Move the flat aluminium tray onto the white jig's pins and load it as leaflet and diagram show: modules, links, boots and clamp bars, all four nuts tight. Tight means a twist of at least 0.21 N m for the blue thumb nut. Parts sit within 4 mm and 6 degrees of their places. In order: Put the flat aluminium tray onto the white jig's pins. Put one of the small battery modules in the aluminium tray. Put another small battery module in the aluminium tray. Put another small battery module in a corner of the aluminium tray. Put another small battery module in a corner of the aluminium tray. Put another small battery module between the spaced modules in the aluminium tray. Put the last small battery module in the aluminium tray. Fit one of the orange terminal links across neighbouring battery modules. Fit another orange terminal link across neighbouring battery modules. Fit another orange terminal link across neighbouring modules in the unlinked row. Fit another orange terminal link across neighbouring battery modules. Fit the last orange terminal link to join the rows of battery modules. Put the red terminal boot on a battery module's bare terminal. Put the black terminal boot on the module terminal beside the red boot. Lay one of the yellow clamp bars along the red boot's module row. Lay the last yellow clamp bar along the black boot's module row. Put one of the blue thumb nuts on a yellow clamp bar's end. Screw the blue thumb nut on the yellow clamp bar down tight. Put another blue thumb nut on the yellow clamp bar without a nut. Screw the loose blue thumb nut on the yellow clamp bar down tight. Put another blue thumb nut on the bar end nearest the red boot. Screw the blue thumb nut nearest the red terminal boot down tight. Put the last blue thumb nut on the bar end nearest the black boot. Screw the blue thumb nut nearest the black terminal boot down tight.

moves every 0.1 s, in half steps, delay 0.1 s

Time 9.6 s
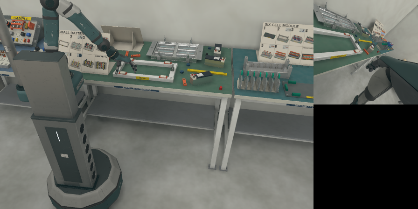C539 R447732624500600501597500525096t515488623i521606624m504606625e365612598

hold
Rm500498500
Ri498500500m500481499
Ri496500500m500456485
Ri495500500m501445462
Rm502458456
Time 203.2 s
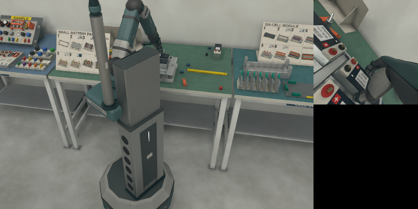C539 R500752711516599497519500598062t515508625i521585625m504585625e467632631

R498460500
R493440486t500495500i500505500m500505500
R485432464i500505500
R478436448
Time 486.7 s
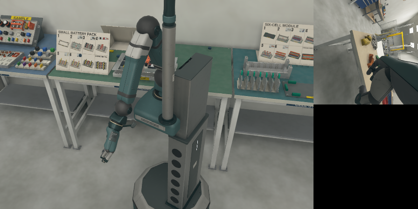C539 R432738459447585501500501400022t517521606i516573608m506544574e483618530

R497500503 B551499459
B557499454
B561498449
B565498443
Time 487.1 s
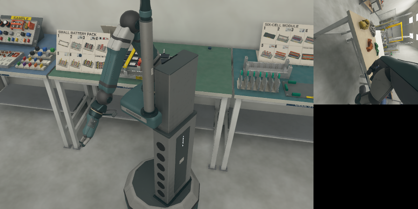C539 R406738482447585508488501401022t517521606i516573608m506544574e468618544

B568498441
B569497438
B569497436
B569497437
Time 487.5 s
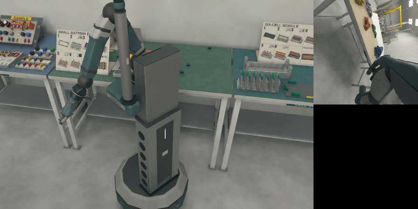C539 R373738522450585517470501405022t517521606i516573608m506544574e445618571

B568497438
B565497440
B562497443
B558497447
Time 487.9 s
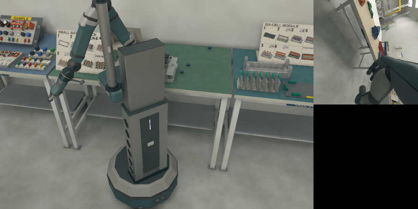C539 R348738568454585526453501412022t517521606i516573608m506544574e427618603

B553498452
B547498458
B540498463
B533499470
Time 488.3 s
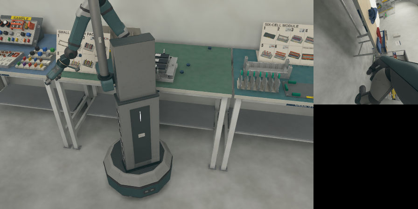C539 R333738611459585533439501421022t517521606i516573608m506544574e417618635

B525499479
R501498498 B517499485
B508500492
R501500497
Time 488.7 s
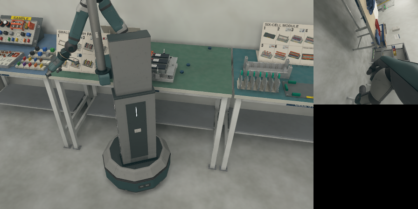C539 R330738627461585535434501424022t517521606i516573608m506544574e415618644

hold
hold
hold
hold
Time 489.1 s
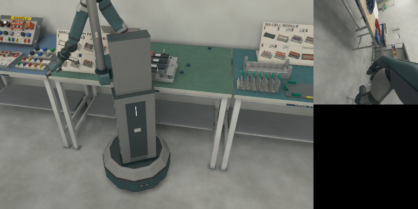C539 R330738627461585536435501424022t517521606i516573608m506544574e415618644

hold
R500494500
R500470500
R500440500
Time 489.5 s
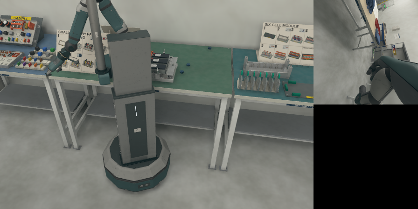C539 R330737627461585536434501425022t517521606i516573608m506544574e415617644

R503414501
R502400506500502500500
R503402522496510499500
R508414544491520497500
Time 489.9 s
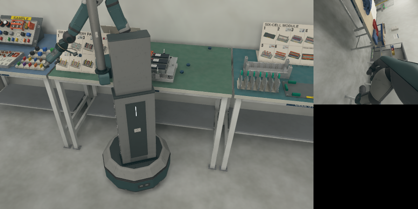C539 R330717628461585536433500425022t517521606i516573608m506544574e434612649

R514446573486532496500
R520476597482542496500
R520492609480548496500
R521498613480550498500
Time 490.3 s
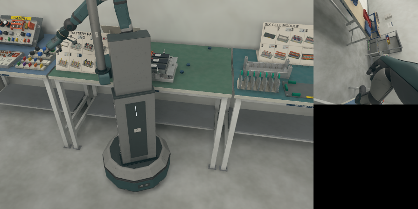C539 R333708641470589534419495442022t517521606i516573608m506544574e443611651

R521500613480550498500
R523500614481552500500
R524500616480552503500
R525500618480552503500
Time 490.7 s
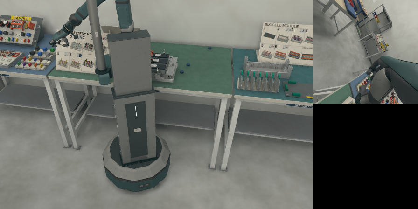C539 R338707664483595528403490477022t517521606i516573608m506544574e447611651

R525500618480552504500
R525502618482552504500
R526502618483552506500
R527500620484552508500
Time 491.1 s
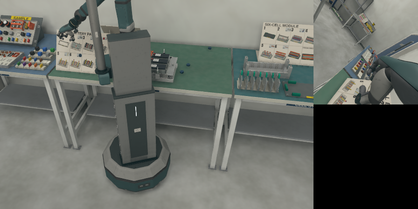C539 R343707687490598518402487517022t517521606i516573608m506544574e447611651

R529500619484550508500
R530502616484550509500
R530502616484550509500
R531502618485548511500
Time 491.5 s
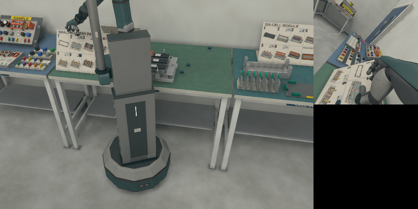C539 R348707710488599507417486553022t517521606i516573608m506544574e443611654

R533502618485548511500
R532502616485546513500
R531502614488544515500
R534504615488544515500
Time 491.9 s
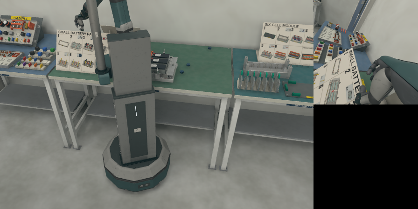C539 R354707736479598500445489583022t517521606i516573608m506544574e436612663

R533504613488542515500
R533502613488542515500
R533502613488540515500
R532508609490538516500
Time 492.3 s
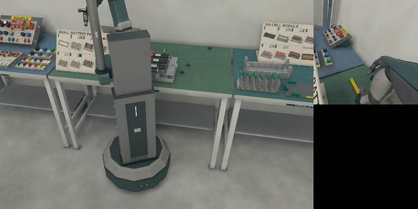C539 R359707756469595498471493595022t517521606i516573608m506544574e432615671

R531532599492534515500
R527558582494528513500
R517584551496518508500
R510602524
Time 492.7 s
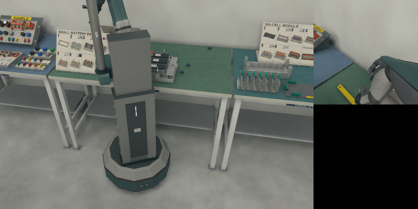C539 R364715778459591499497499600022t517521606i516573608m506544574e426622687

R506610506
R503610503
R503610501
R502610499
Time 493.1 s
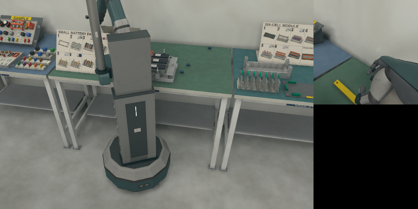C539 R365739780458591500499499600022t517521606i516573608m506544574e420631699

R502606499
R502598499
R502578499
R503554501
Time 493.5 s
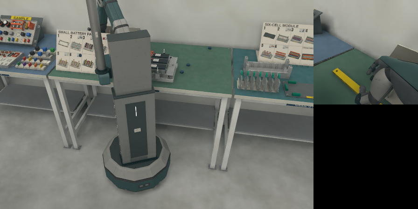C539 R365759779458591500499499600022t517521606i516573608m506544574e415640707

R502528499
hold
R500500500
hold
